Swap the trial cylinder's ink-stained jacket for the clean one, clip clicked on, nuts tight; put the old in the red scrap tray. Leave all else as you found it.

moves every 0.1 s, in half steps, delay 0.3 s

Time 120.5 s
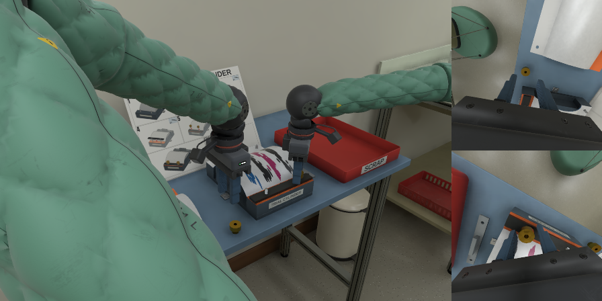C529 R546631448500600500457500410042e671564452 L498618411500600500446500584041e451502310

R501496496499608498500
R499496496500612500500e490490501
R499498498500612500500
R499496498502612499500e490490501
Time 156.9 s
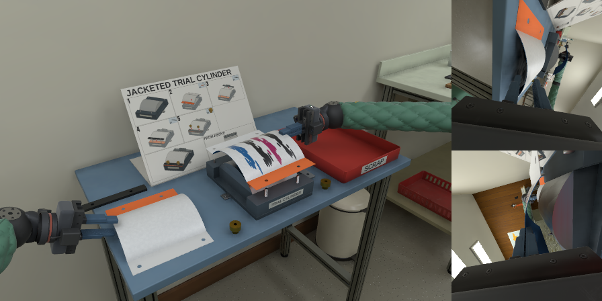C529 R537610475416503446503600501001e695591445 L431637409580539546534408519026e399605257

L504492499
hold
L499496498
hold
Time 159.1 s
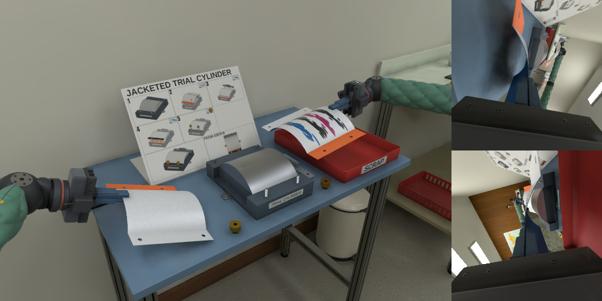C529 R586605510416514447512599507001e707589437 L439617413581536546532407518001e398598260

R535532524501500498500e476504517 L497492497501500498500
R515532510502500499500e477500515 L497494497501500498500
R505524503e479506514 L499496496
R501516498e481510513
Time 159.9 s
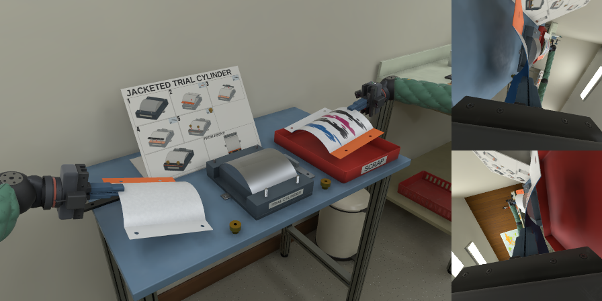C529 R602614523417517447515599509001e705590438 L438613413582531547527405515001e398598259

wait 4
L499496496
hold
hold
hold
R499514498 L497496490508492490500
R499534498 L494496485513484480500
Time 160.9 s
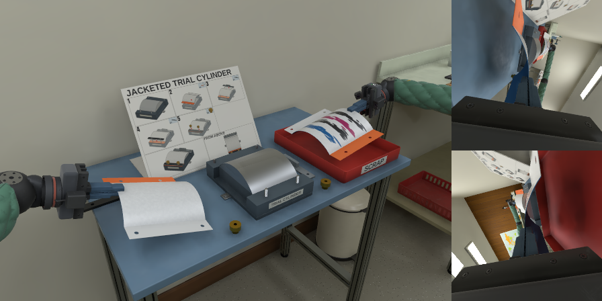C529 R602614522417517447515599509001e705590438 L438613412582531547527405515001e398598259

R499546496 L499500482515472477500
R499542496 L510498483512464484500
R501534496 L521496484508458492500
R501524498 L528496488503456497500
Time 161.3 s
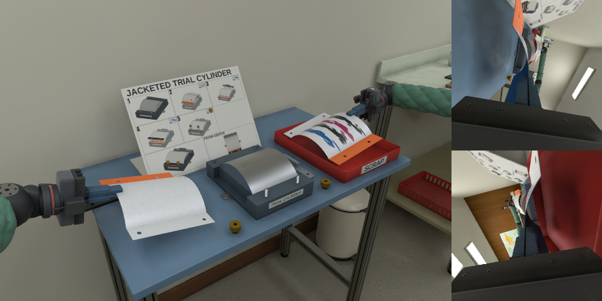C529 R602621523417517447515599509001e705592439 L437613411579519558515402511001e399604251

R501514498 L531498492502456499500
R499508498501500498510 L527498493500456500500
R499504498504500493509 L521496492499464498500
R499500498508500490500 L517496493500474500500
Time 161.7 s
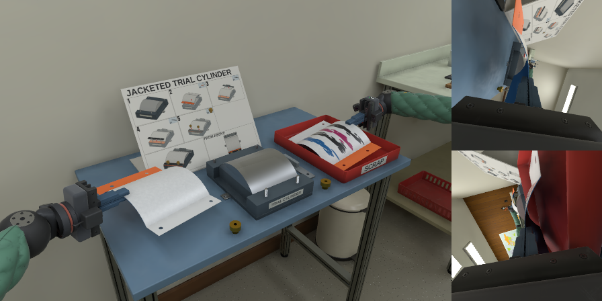C529 R603627522417517447515599509001e704594439 L443613409557514581509401511001e399603238

R499500498509500487500 L515498496500478500500
R499500498508500485504 L515496496502478499500
R501504498510500485500 L515496496502478499500
R501506498510500485500e488486508 L515496496500478500500e499462519
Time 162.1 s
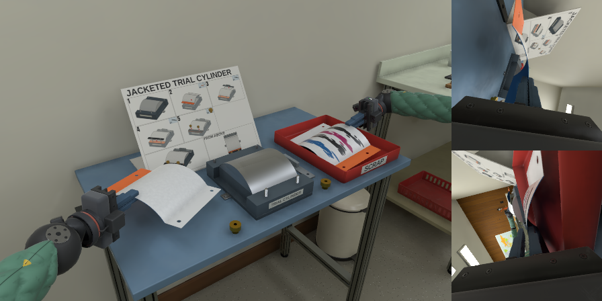C529 R603629523418525448521597513010e704593439 L446613408537514592506401513001e399592234

R501506498510500485500 L515496496500478500500e502434531
R501506498512500482504 L515500496498474501500e504426536
R504510499513500478500 L522494498500466500500e506420554
R504516501516500475503 L529498500500458500500
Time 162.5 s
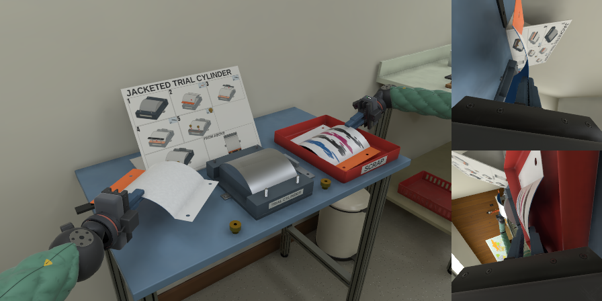C529 R603631523422537450532593520013e705590439 L449613408522514596503401514001e400579236

R502516499518500474500 L535496505500456500500
R502516499516500475500 L535500507500454500500
R501510498508500485500 L534500510498454501500e512458623
R501506498 L534502510496456499500e519458632
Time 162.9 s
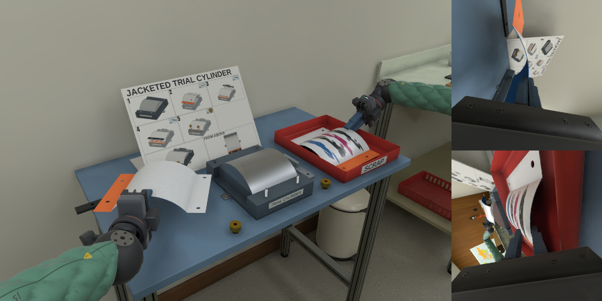C529 R604634523429555456547583529021e705588438 L455613408494514599499401514001e401564248

R504502499502500499500 L533504514493458498500e527464638
L527506516493462496500e528474625
L521506515493470496500
L513504511493478496500
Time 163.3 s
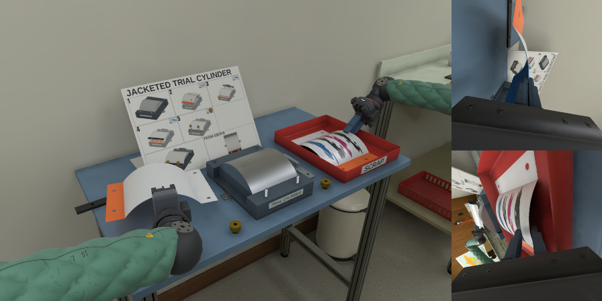C529 R604637524433561458552579533021e705588438 L461614411463517591494401516001e405556272

L508502506495486495500
L505502503497492497500
L502500501
hold
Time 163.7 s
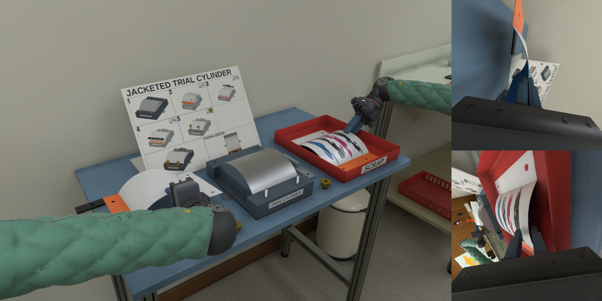C529 R604637524433562458552579533021e706588438 L464615414449523583488403520001e409552287

hold
hold
hold
L501514496502500501500
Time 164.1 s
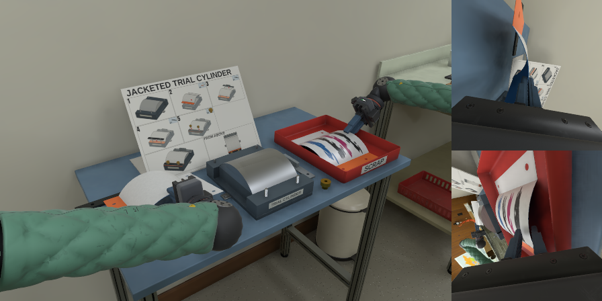C529 R604637524433562458552579533021e706588438 L465616414448524582487403521001e410552289

L502534493505500503500
L502544493507500504500e498536530
L503542495507500504500e498536530
L503532495505500503500e501530527
L502524493504500501500e501524520
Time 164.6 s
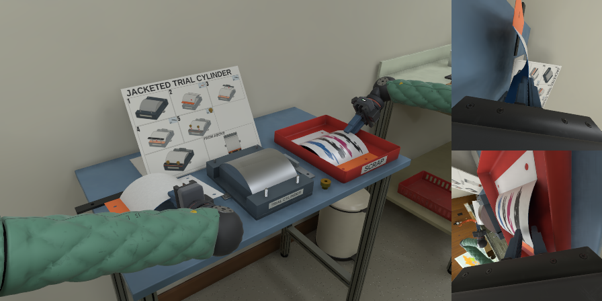C529 R604637524433562458552579533021e706588438 L465621414447522582489402519001e409557292

L500514494
L501508496501500502510
L501504496495500497509
L501506496488500493512
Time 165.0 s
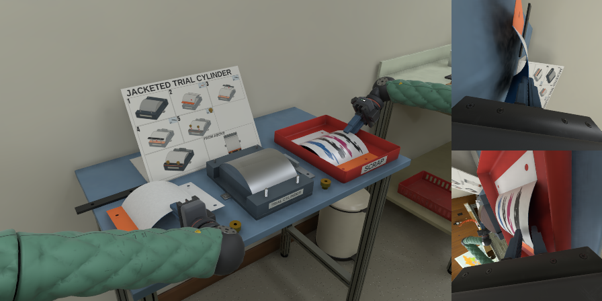C529 R604637524433562458552579533021e706588438 L466628413447518583490402515001e409562294

L500512494483500490500
L502516493482500488516
L502516493482500488500
L502516493483500490503e503490505
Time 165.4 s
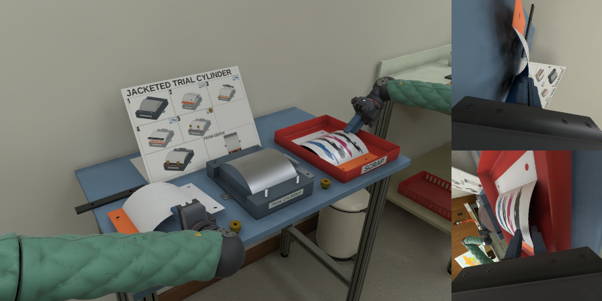C529 R604637524433562458552579533021e706588438 L466629413448523582488403520002e409561293

L502516493485500490500e506488509
L503514495487500491500e505496509
L501512496e503504510
L501508496
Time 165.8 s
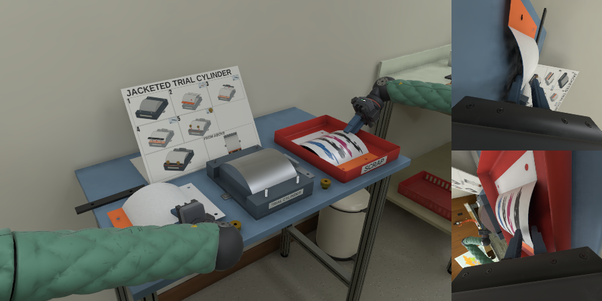C529 R604637524433562458552579533021e706588438 L466634412450537578480407531020e409559293

hold
hold
L499498496
hold
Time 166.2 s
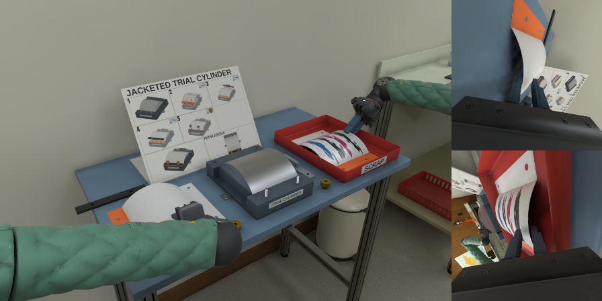C529 R604637524433562458552579533021e706588438 L467637412451542576477409536020e409559293

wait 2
R512484505 L510490483
R524468512500500500506 L519480470
R526452514 L518464468
R521440509 L516450473500502500506e505470486
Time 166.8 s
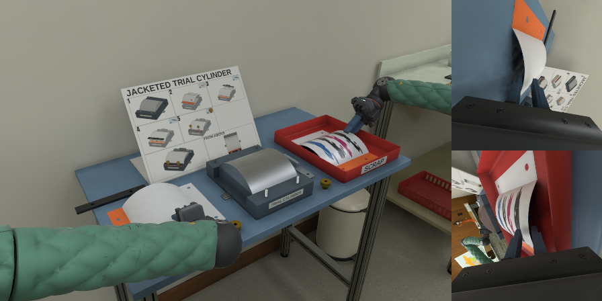C529 R605636524433562458552579533021e706588438 L467636410451542576477409536020e409559292

R509420502e484478509 L508428483e507456479
R495404491498500501500e486474508 L499412490500504500500e505452464
R473406470497500505500 L482410486505518503500e492466417
R452420447494500510500 L470420479507534504500
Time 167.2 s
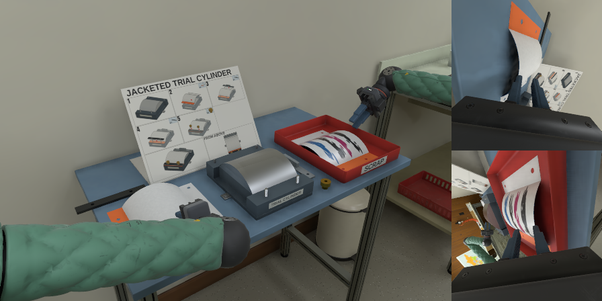C529 R609624527433561458552579533027e706585438 L471626405452542577478409536026e409553287

R430442424490498515500 L459444472511546503500
R416464411488498518500 L458466468513552503500
R407480403487500520500e507506496 L452482469513556503500e484562349
R404480399485500523500 L449486472515558502500e493560359
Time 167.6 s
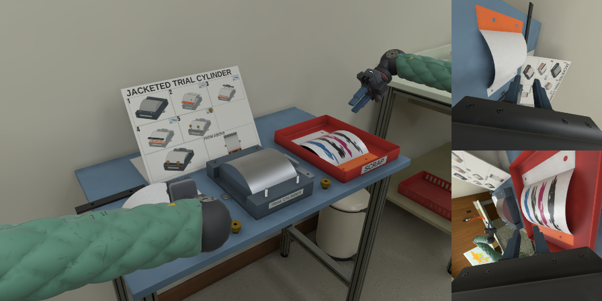C529 R600608517430555455547583529027e709583436 L465610402468538587487407535026e405550261

R406480399485500523500 L447488473516558500500
R406482399485500521500 L441490474516558498500
R406480399487502520500 L436492478516558498500
R405482401487502520500e488506509 L431494483515558496500
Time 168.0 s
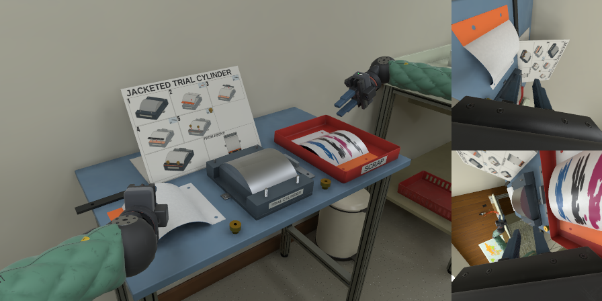C529 R580604497423540451534592521027e712585433 L455607396506528596502404528026e403563231

R403484400489506520500e483502513 L422494488515558494500
R400486405490510517500e478502516 L416494489514556492500
R399490409492516515500e478502516 L417496491514554490500
R397492410495520512500e472500520 L420494495514554490500
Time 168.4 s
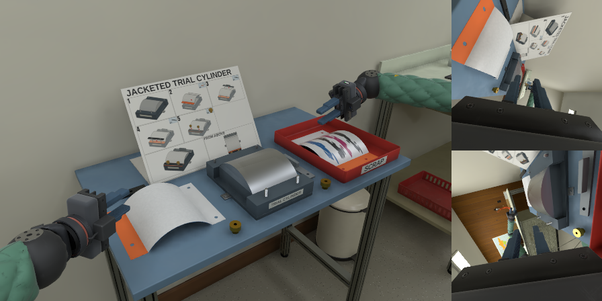C529 R560600476417524449521597512027e711586434 L441605393545517588508401515026e403572221

R395494412498528507500e468496521 L431492498512546491500
R395498417497532505500e458492528 L446492498508534492500e488510578
R391500418499536502500 L462494496504526493500e491504567
R394500423500538500500 L476494496503518495500
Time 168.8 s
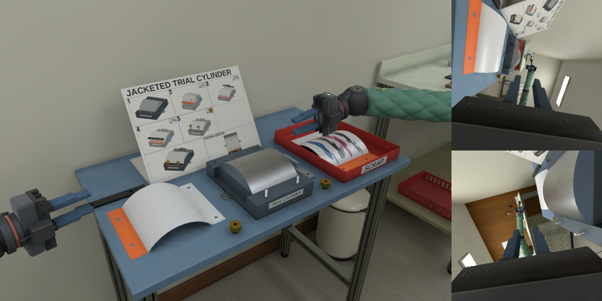C529 R538599458409515461514599506027e707586437 L424605392575505566504400503026e401576233

R392504421500540500500 L485498498503510497500
R392502423500540500500 L491496498502506499500
R392504421502542499500e353400548 L496498499
R399506426501542498500e340422545
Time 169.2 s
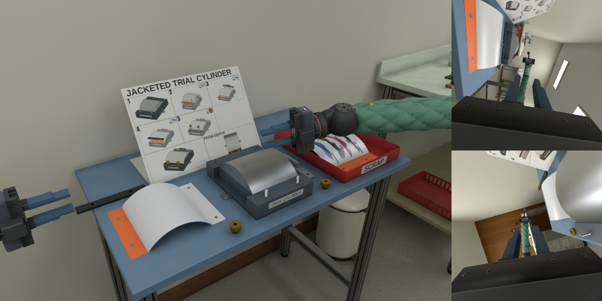C529 R515599442402514486514599501027e694578444 L417604392584500555501400500026e400576241

R412512435500544494500e332448539
R426518441500546492500e328450530 L504494499
R438522446499546490500 L504494499500500500500
R445522451497548488500
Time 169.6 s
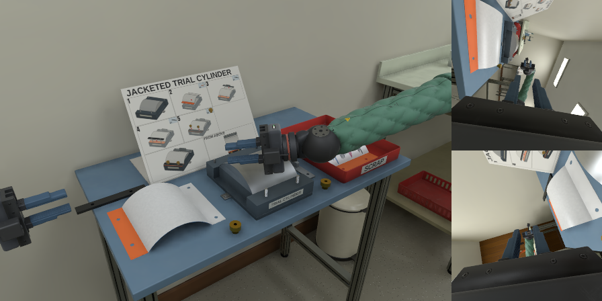C529 R493601426402515515515599497027e664561453 L416605392584500554501400500026e400576242

R453524455494550487500e311454491
R457530456494554485500e304458478
R464532458491556484500e309474469
R467534455490556484500e313494461
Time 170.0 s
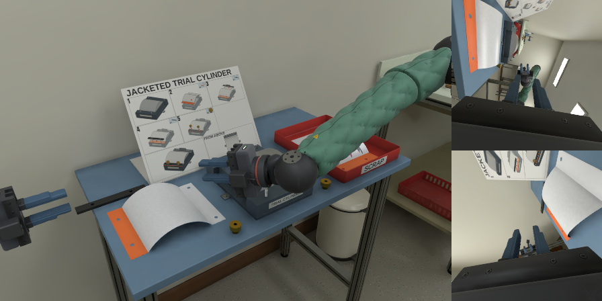C529 R481606416414523546520597488027e628550454 L416604392584500554500400500026e400576242

R470534458490552486500e332510460
R479540466491540490500e369526467
R487544476494528493500e407534479
R497536488498514499500e448532491
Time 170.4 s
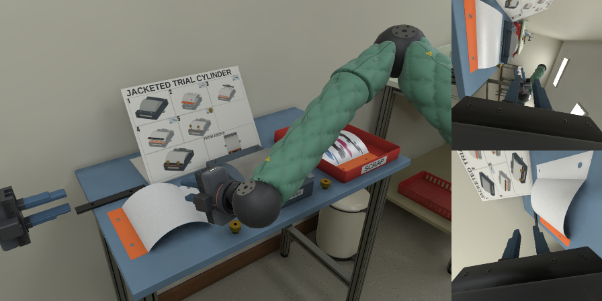C529 R473613408440535572522594473027e592546447 L416604392584500554500400500026e400576242

R503526497498506501500
R504514499
R502508499
hold
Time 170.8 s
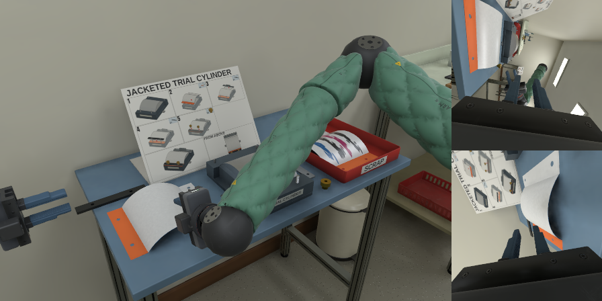C529 R471621405451539578520592467027e580551444 L416604392584500554500400500026e400576242

hold
hold
hold
hold
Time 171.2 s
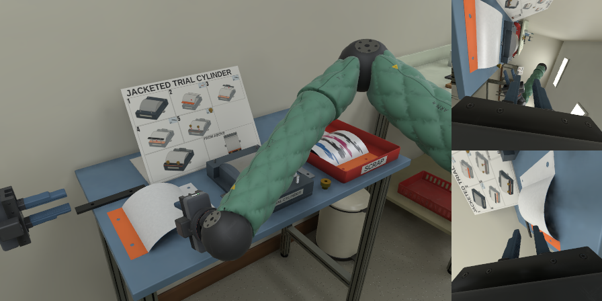C529 R471622405451539578520592467027e580552444 L416604392584500554500400500026e400576242

hold
hold
R504498501 L504496501
R507498502 L507496502
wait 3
R501518498
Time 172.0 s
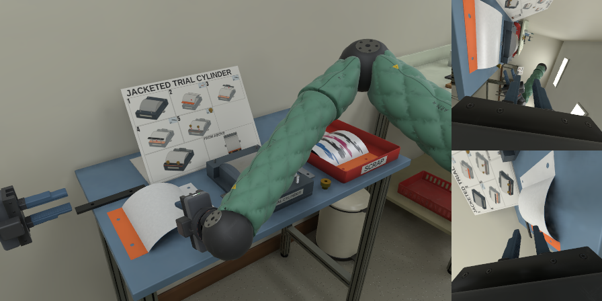C529 R471623405451539578520592467027e580552445 L417604392584500554500400500026e400576242

R502540499
R501556502e478540504
R500554506e477536500
R493542514
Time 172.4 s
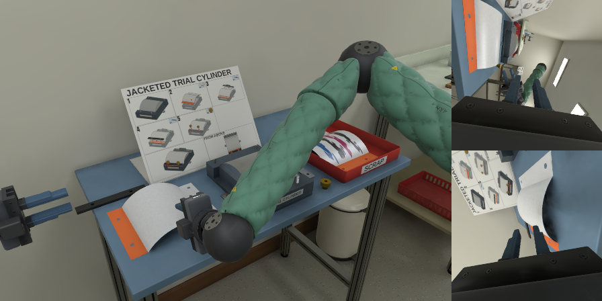C529 R471627405451539578521592467027e579555445 L417604392584500554500400500026e400576242

R489524522
R489514522
R493508519
R493504514
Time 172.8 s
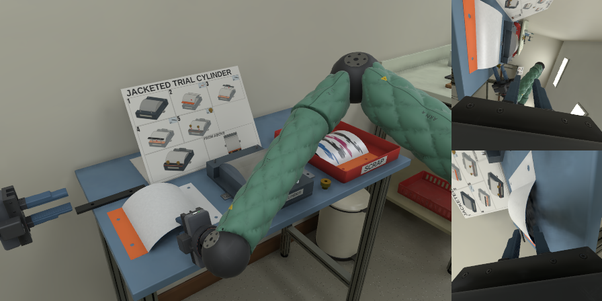C529 R469636408451539578520592467027e577560446 L417604392584500554500400500026e400576242

R496500507500500500483
R499496502
R501492502
hold
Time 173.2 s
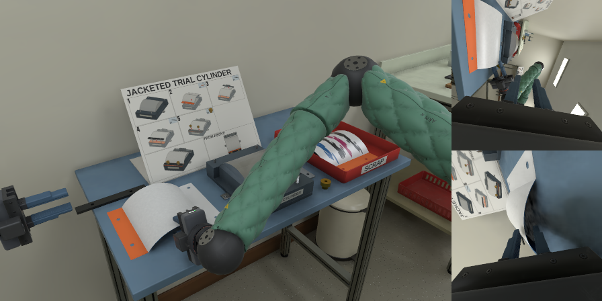C529 R467638411451539578521592467025e577562446 L417604392584500554500400500026e400576242

hold
hold
hold
hold
R502494501500500500491
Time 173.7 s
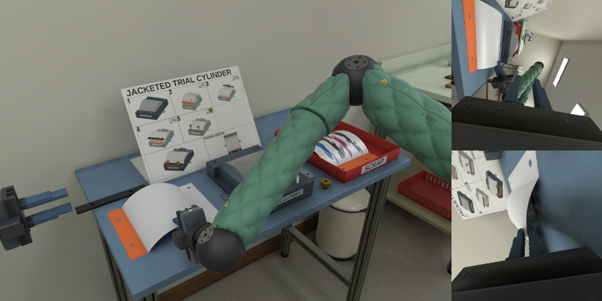C529 R467637411451539578520592467009e577561446 L417604392584500554500400500026e400576242

R501486502
R499472504e504486499
R498462507e505480497
R496458509
R495456514
R492456517
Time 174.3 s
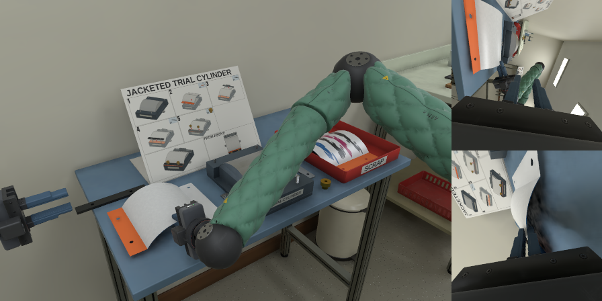C529 R466632412450537578520593469006e578557446 L417604392584500554500400500026e400576242

R493458519
R494460516e510484499
R497462511498500499500e505484497
R501464502501500502500e501488496
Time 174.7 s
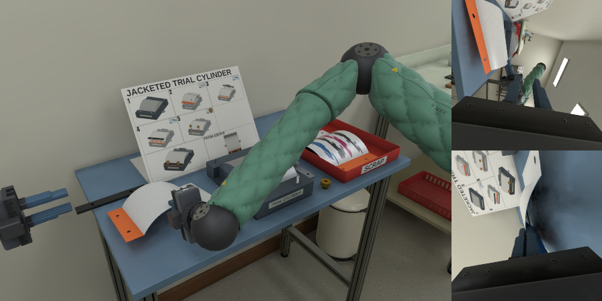C529 R464623416450537578520593469002e582553446 L417604392584500554500400500026e400576242

R505464497505500505500
R507472494507500504500
R506478492505502505500
R505486495503500503500
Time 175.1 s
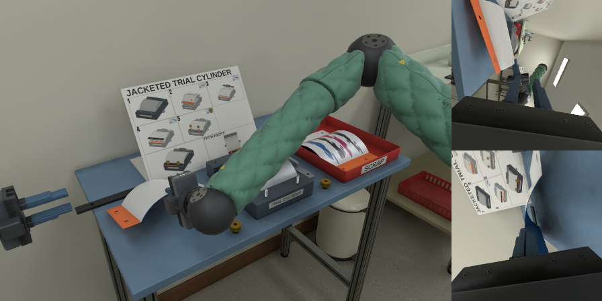C529 R464616417450535579519594470001e584548445 L417604392584500554500400500026e400576242

R503490497502500501500
R504494499502500501500
hold
hold
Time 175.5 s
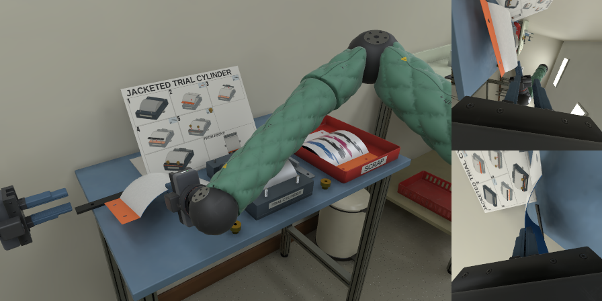C529 R464613416449532580517595473001e584547444 L417604392584500554500400500026e400576242

hold
R506474498502498501500
R508448498505496505500
R515426500508490506500e535466499
R519422503508482506500e557462505
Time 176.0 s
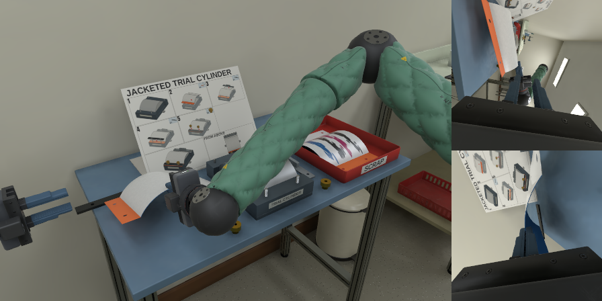C529 R464613416449531580517595474001e584546444 L417604392584500554500400500026e400576242

R525438510505470505500e588480520
R529466517503460503500e610504530
R531484523501454502500e623522535
R533494522500452500500e625532533
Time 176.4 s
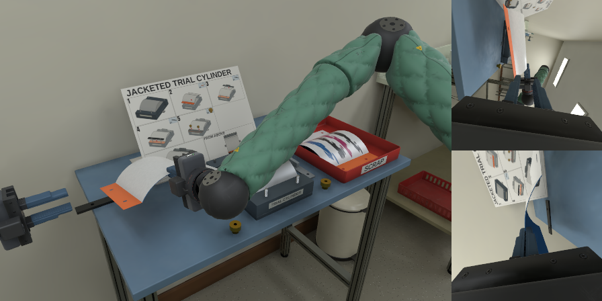C529 R467599416440525576515597480001e598539445 L417604392584500554500400500026e400576242

R533498522500452500500e626538528
R530498519501454502500e616544523
R528498519501452502500e607544514
R528498519500452500500
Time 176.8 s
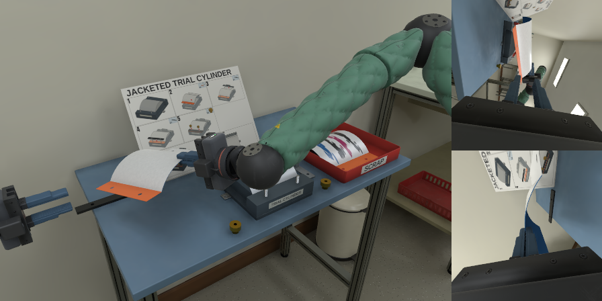C529 R473596420418525552521597486001e625543451 L417604393584500554500400500026e400576242

R529498523500452500500
R527498524500452500500
R523498525498452501500
R519496524499452502500 L504496501
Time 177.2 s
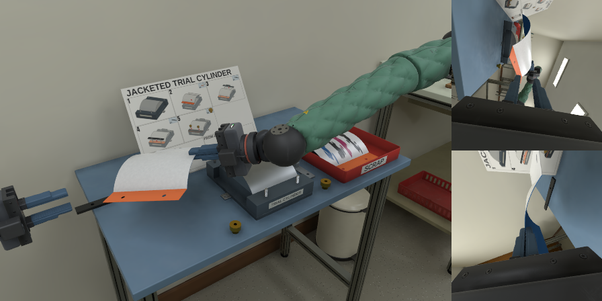C529 R478596424406525522524597494001e648550453 L417604392584500554500400500026e400576242

R517498524501454502500 L519498509
R517500526499454504500 L537498521
R519506526498456509500 L554496533
R522516529495458514500 L569496541e498494548
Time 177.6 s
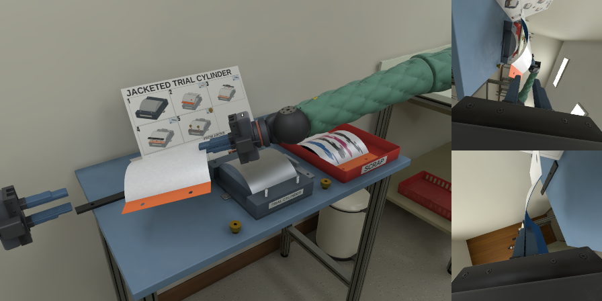C529 R483596429404524488524597502001e658553452 L417604393584500554500400500026e400576242

R522524527491466519500 L572496543
R520528521488472524500e494616522 L571496541
R516524514489482522500e488594516 L559496536
R511516509490490517500e491574511 L549496526
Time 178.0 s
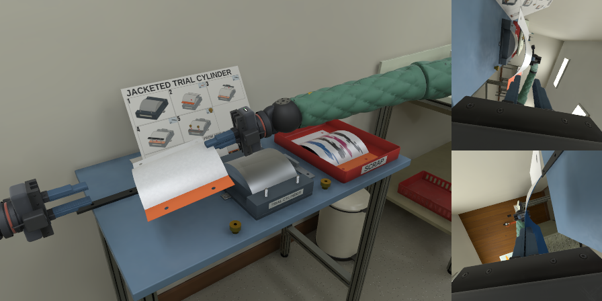C529 R486598435411518459516598507001e661569455 L429604400584500554500400500026e399575249

R507510504493494512500e489548507 L534496518
R504506501496496507500e487532506 L524498512
L516500506
L511496503
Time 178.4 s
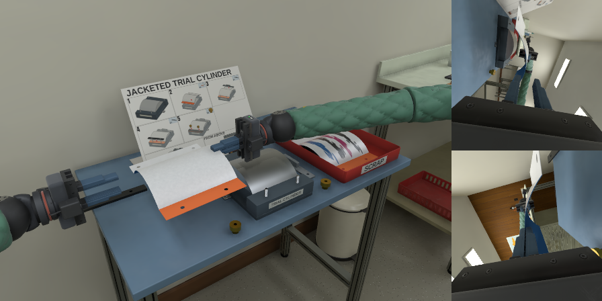C529 R489604438415502447502600501001e661583457 L440604408584500554500400500026e399574254

R502498499 L506498500
hold
hold
hold
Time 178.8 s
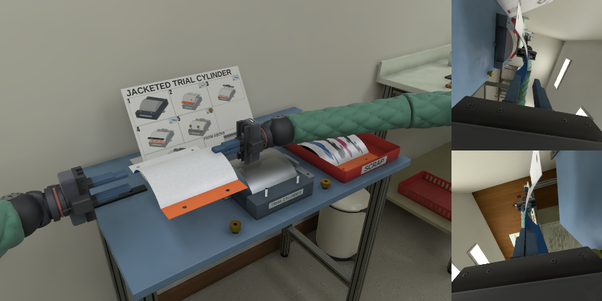C529 R489604439416500446500600500001e661585457 L443604409584500554500400500026e399574256

hold
hold
R499496496 L499496498
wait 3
L517498510
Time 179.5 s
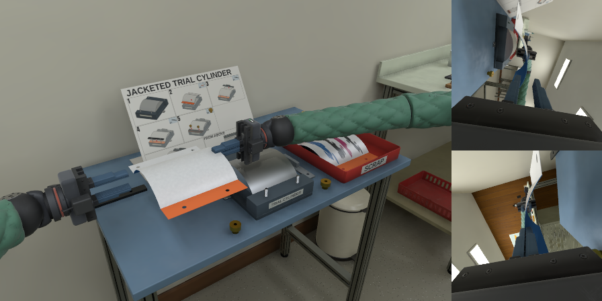C529 R489604438416500446500600500001e660585457 L443604409584500554500400500026e399574256

L532498520
L538498525
L535498522499500498500
L529496517
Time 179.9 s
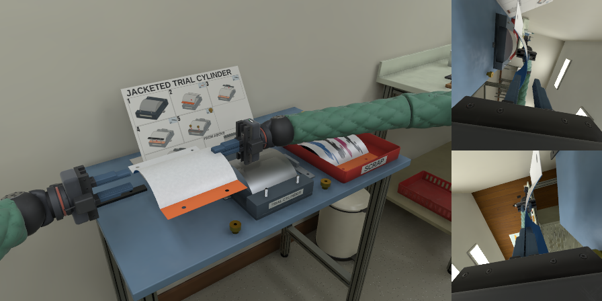C529 R489604438416500446500600500001e661585457 L446604411584500554500400500026e399575258

L522496511
L516496506
L511498503
hold
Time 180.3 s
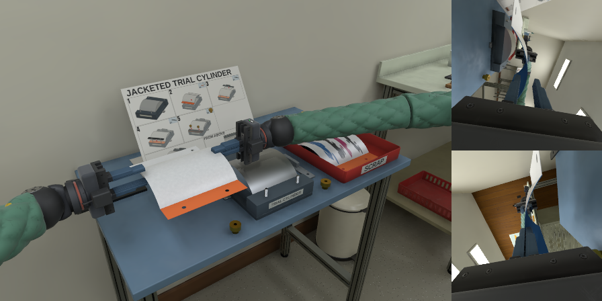C529 R489604438416500446500600500001e660585457 L452604415584500554500400500026e400575262

hold
L501498498500500500474
hold
hold
hold
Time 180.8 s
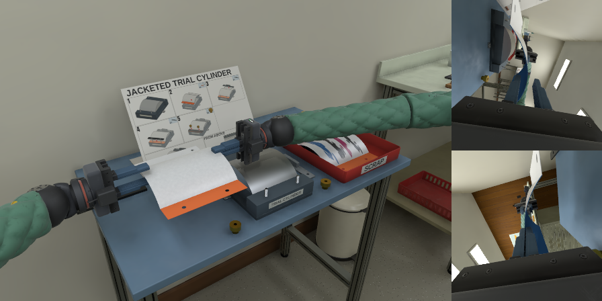C529 R489604438416500446500600500001e661585457 L453604416584500554499400500026e400575263

hold
hold
hold
hold
